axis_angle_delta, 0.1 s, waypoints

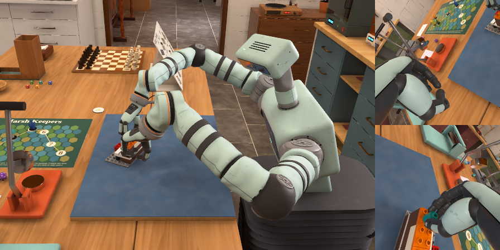R 642 -30 126, 0 0 -100, 70 71 0, 8, tips 13 28 104, 20 49 105, 5 48 105. L 587 271 239, 0 0 -100, -94 35 0, 0, tips 15 -31 90, 16 -48 92, 5 -36 62. Base. Camera 485 1020 775, -3 -87 -50, -100 2 3

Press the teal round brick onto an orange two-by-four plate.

right position: 0.0 0.0 0.1; rotation: 0.22 0.41 0.88 0.8; gripper: 0.0; thumb: 0.1 1.3 -0.4; index: -0.1 -0.7 -0.2; middle: 0.0 -0.7 -0.3
left position: 0.0 0.0 0.0; rotation: -0.83 0.54 0.11 0.7; thumb: 0.0 0.0 0.0; index: 0.0 0.0 0.0; middle: 0.0 0.0 0.1
base: 0.0 0.0 0.0
